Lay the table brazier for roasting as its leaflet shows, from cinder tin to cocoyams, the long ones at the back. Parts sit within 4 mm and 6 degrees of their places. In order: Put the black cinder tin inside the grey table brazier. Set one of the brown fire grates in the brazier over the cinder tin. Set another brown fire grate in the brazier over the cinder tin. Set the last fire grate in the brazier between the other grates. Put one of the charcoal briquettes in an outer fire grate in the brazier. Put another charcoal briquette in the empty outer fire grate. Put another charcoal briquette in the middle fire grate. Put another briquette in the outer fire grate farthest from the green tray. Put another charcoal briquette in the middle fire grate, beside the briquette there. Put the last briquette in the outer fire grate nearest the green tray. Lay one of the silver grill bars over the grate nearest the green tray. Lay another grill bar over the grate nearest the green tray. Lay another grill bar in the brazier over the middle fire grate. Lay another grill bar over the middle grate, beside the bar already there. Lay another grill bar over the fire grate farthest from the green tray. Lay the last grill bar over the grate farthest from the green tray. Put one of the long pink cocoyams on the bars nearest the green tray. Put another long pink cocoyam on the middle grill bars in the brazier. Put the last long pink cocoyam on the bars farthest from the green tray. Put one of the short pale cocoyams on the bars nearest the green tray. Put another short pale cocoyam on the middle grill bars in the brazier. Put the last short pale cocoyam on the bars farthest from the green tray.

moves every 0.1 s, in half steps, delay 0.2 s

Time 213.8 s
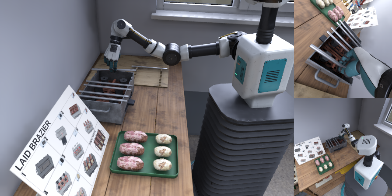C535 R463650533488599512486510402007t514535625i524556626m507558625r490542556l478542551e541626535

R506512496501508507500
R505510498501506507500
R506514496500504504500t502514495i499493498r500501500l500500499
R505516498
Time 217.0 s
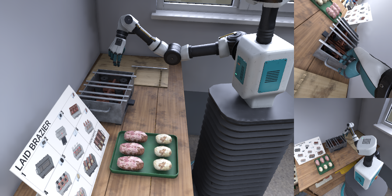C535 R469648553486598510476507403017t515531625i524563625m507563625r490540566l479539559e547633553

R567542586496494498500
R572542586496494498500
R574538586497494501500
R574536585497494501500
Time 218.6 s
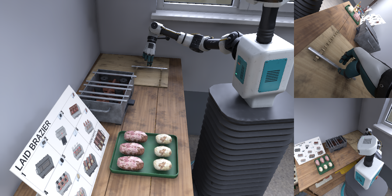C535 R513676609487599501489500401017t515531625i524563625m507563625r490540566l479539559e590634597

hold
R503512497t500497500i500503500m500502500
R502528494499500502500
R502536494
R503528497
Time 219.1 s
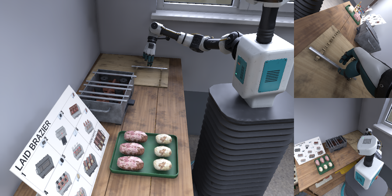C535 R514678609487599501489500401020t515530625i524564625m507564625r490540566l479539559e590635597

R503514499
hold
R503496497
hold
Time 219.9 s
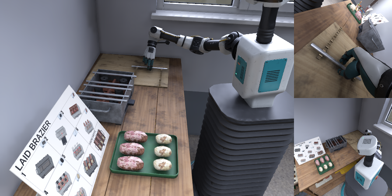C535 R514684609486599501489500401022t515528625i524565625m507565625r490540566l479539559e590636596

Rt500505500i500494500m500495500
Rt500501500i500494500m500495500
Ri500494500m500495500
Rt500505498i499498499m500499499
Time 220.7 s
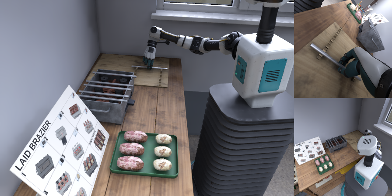C535 R514684609486599501489500401008t515535624i524557626m506558625r490540565l479539558e590637596

R503474497t501513496r500500497
R493458486502502501500r500500497l500500498
R477448468r500500497l500500498
R457446444502504501500
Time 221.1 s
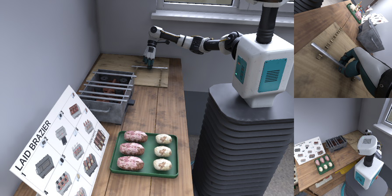C535 R514682609486599501489500401007t515536624i524557625m507558625r490540561l479539555e590635597

R437446425500504500500m499494497r500501497l500501498
R426450414503506499500
R422452409503506499500
R422452407503506499500
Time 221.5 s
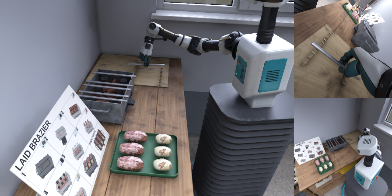C535 R504673598486599502487500401007t515536624i524557625m507558625r490541558l479540552e580639590

R422450407502506501500r500501499l500501499
R424450408502506501500
R424450408504504502500
R426446409504504500500r499501499
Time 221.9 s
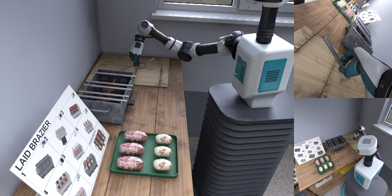C535 R487663579487599504482502402006t515536624i524557625m506557625r490542557l478541551e564640575

R430440411
R435436409504502500500
R443434405506498501500
R453442397506496501500
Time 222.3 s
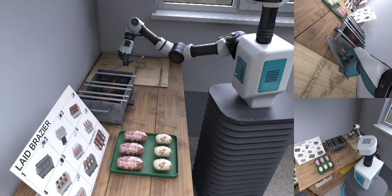C535 R472653563488599507480504402006t515536624i524557625m506557625r490542556l478541551e549632558

R466456387506494501500
R476478380504494500500
R482496376504494500500
R487512390504496500500
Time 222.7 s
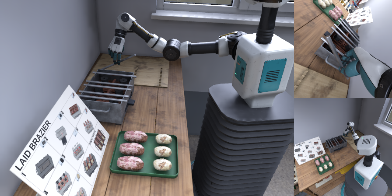C535 R464646542488599510483508402006t515536624i524557625m506557625r490542556l478541551e541624541

R490522413i498491497m500497499r500501500
R495522446t496513496i498490497m500500501
R500512476
R503502493
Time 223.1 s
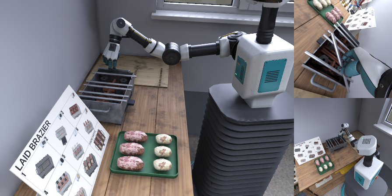C535 R462649526488599512485511402006t519536624i524560626m506554623r490543556l478541551e540625531

hold
R505496498500498500500i498489496m500497498
hold
hold
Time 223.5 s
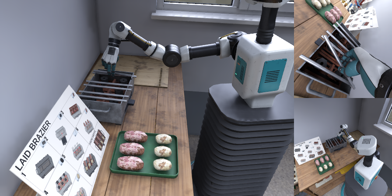C535 R461650524488599512485510402007t517536624i524559626m506556625r490543556l478541551e540626530

hold
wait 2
R505494498t497512496m500497500
hold
hold
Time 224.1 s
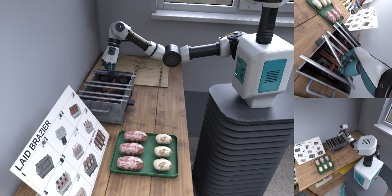C535 R461650524488598512486510402007t517536624i524559626m506556624r490543556l478541551e540626530

hold
R503492497501500503500
R505488498501500507500
R506486496500500509500
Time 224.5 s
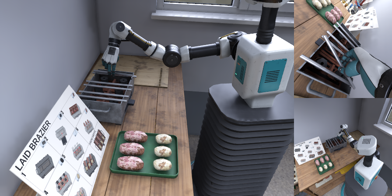C535 R461650524487598512485511402007t516536624i524559626m506556625r490543556l478541551e541626530

R505486498500500511500
R505484498502500512500
R504486500502500512500i499493498m499494497
R505486498502500510500
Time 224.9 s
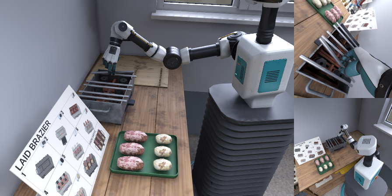C535 R462648524481597513485510402006t513536624i524557625m507558626r490543556l478541551e542631531

R505486498501500507500
R503488497502500505500
hold
R503494499t502512496
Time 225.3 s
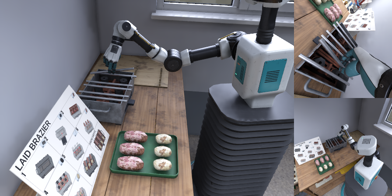C535 R462646524476596514484510402006t513536624i524556625m506558626r490543556l478541551e543633531

hold
R503494499499500502500
hold
Rt503512496m500493496
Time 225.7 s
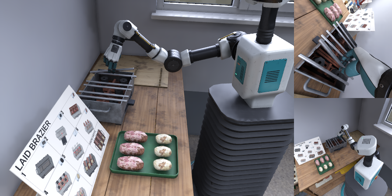C535 R462646524475596514484510402006t513536624i524556625m506558626r490543556l478541551e543633531

R505498498500498500500
R507502499500496500500
R508506497500494500500
R508508497500494500500
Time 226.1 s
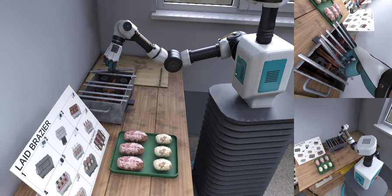C535 R462647524474596514485510402006t514536624i524556625m507558625r490543556l478541551e543634531

R508510497
R505514498
R503516499
R503518499
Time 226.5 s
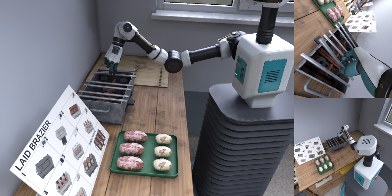C535 R463650524474596513488510401006t514536624i524556625m507558625r490543556l478541551e544636531

R503520497t503512496i498493497
R503520497
R503518497
R503516499
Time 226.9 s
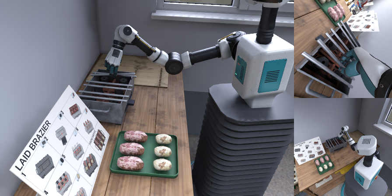C535 R463654524474596513488510401006t514536624i524556625m507558625r490543556l478541551e545638531

R503512499
R503506499
hold
hold
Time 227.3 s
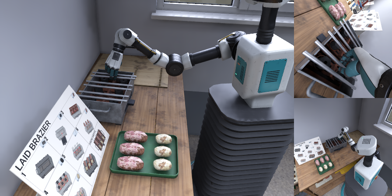C535 R463658524474596513488510401006t514536624i524556625m507557624r490543556l478541551e546640531

Rt503510497i499495498m500496499
Rt501503499i500498499m500499499
Rt500499500i500501500m500501500
Rt500497500i500503500m500503500
Rt500496500i500504500m500504500
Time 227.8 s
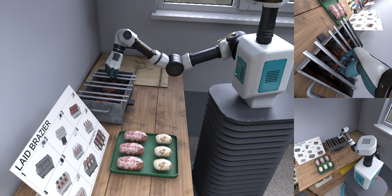C535 R463658524474596513488510401008t515534624i524557625m507558624r490543556l478541551e546640531

R503498499
Ri500503500r500499502l500499501
Rm500501501r500498504l500499503
R503494497r500498507l501497504
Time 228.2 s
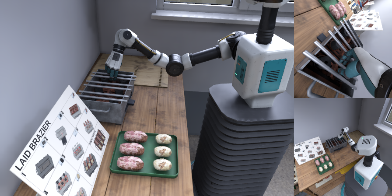C535 R463658524474596513488510401016t514531624i524561625m507562624r490543557l478541551e546640532

R503482497i499501500l501499505
R503466497
R498442495500506500500r500500502l500501503
R493426491500512500500r500500502l500500502
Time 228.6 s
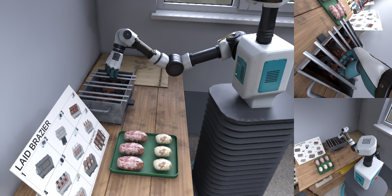C535 R463654524474596513488510401017t515531624i523563625m507563625r490541564l479539557e545639531

R485414485499520502500
R482422481497524501500l501500501
R487448484497518501500r500499501
R495474491
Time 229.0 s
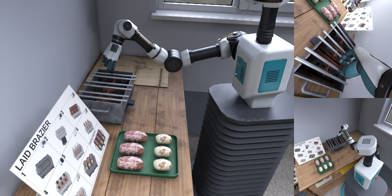C535 R460641522475596515477509403017t515531624i523563625m507562625r490541565l478539559e542631529

Rl500500501
hold
hold
B499499503
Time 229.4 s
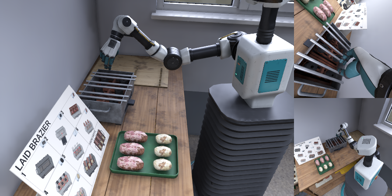C535 R459639521476596515473508404017t515530624i523563625m507562625r490540566l479539560e541629528

B497498510
B495496522
B492493534
B489490546
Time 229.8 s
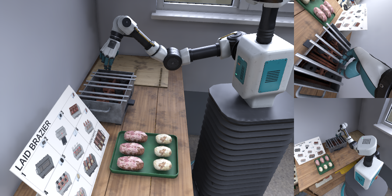C535 R459639517475596514476508403017t515530624i523563625m507562625r490540566l479539560e541629526

B486488555
B484486564
B482484571
B481483577
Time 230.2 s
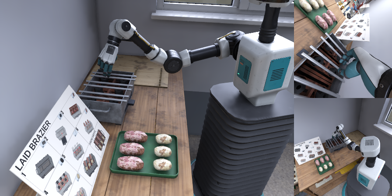C535 R460639495473596510491508401017t515530624i523563625m507562625r490540566l479539560e540629516

B481482581
B480481583
B480481582
B481482581
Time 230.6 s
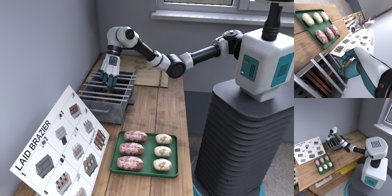C535 R468639464472596504514508401017t515530624i523563625m507562625r490540566l479539560e541629502

B482483577
B483484571
B484486565
B486488555
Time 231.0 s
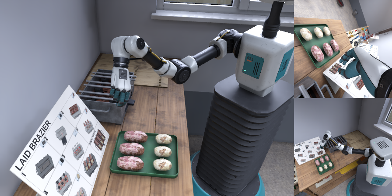C535 R485639433471596497537509408017t515530624i523563625m507562625r490540566l479539560e546628489

B488490546
B491492535
B495495524
B498498511
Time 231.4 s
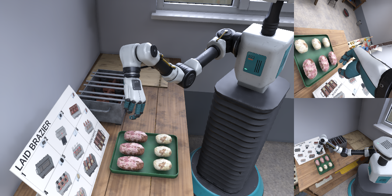C535 R495639420472596494548508413017t515530624i523563625m507562625r490540566l479539560e550628481

hold
hold
hold
hold
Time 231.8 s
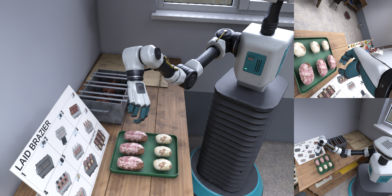C535 R497639417472596493549509413017t515530624i523563625m507562625r490540566l479539560e550628480

hold
hold
hold
R502510490498508499500t500491500i500509500m500510500
R500526480498516499500t500479500i500521500m499520500
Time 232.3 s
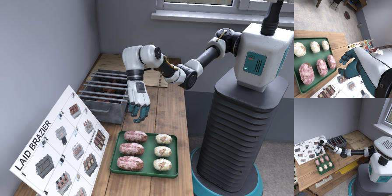C535 R497639418472596493549508413017t515530624i523563625m507562625r490540566l479539560e550629480

R497548466496526498500m500520500
R496558459494532498500m500512500
R495562456493536497500
R494560458492538499500
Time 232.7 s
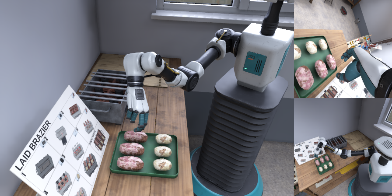C535 R496647412473596495536506407057t514511625i523583625m507583625r490540566l479539560e553632479

R495552461494538499500
R495550465496538500500
R496546468496536498500
R498546471496534498500
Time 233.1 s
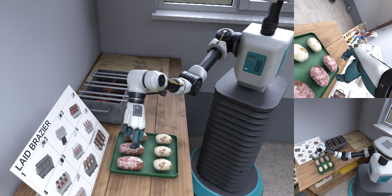C535 R494658405474596499512502401060t514509624i523584625m507584625r490540566l479539560e558636477

R499544478498530499500
R500538485499522502500
R503524493
hold
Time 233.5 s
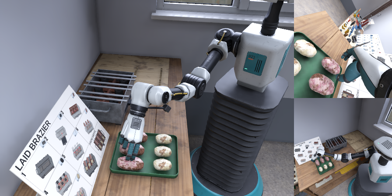C535 R493667400475597502492500400060t514509624i523584625m507584625r490540566l479539560e562638475

R502498501
hold
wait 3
R504522502498500499500
R504548502
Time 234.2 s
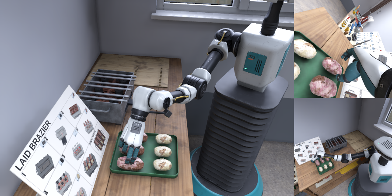C535 R493669400474597503491500400060t514509624i523584625m507584625r490540566l479539560e562639475

R504562502
R504548502
R504524502
hold
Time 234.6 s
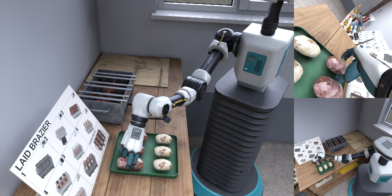C535 R493678399475597502491500400060t514509624i523584625m507584625r490540566l479539560e563642476

hold
hold
Rt501506500i500495500m500495500
hold
Rt500505500i500495500m500495500
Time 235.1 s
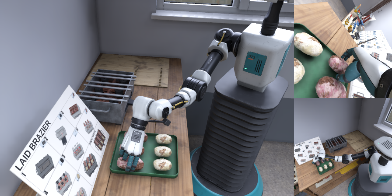C535 R493680400474597502491500400054t515512624i523581625m507582626r490540566l479539560e563642476

Rt500504500i500495500m500495500
Rt500499500i501500500m500495500
Rt500501500i501500500m500499500
Rt500506499i500498500m500499499r500500499l500500499
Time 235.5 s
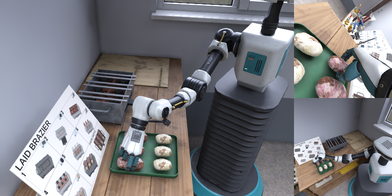C535 R493680400474597502491500400049t515513625i524578625m507577626r490540566l479539560e563642476

Rt501511499i499495500m500497499r500500497l500500497
Rt501512498i499495499m500495498l501500497
Rt501511499r500500497
R502490501t500511499i499493499m499493499r500500497l501501498
R502476501l501500498
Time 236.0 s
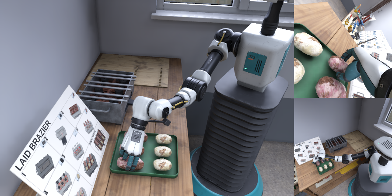C535 R493680400475597502491500400046t515517624i524578625m507577625r490540563l479539557e563642476

R503454503t500511498r500500497l500500498
R502430505t500512498m500495499r500500497l500500498
R498414521
R492406544500502500500r500501498l500501498
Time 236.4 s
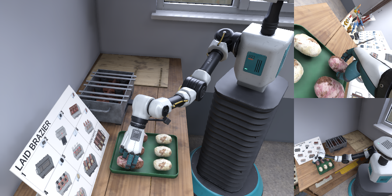C535 R493675400475597502491500400045t515516624i523577625m506576625r490540560l479540555e563641476

R484412572
R481424590
R476436601r500501498l500501498
R475444607
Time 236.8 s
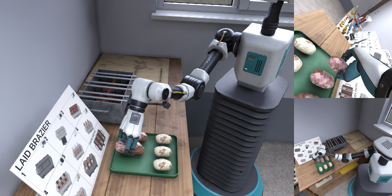C535 R490658411474597502490499401045t515517624i523577625m506576625r490540558l478541552e559642480

R476450610502502501500
R478454610i500494500r500502499
R478454610501502498500
R476454612501502498500
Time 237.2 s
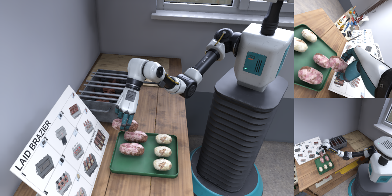C535 R486650429474596502489499401045t515517624i523577625m506576625r490541556l478542551e551647492

R468460608
R455466603500502500500
R437474595500504500500
R421482588
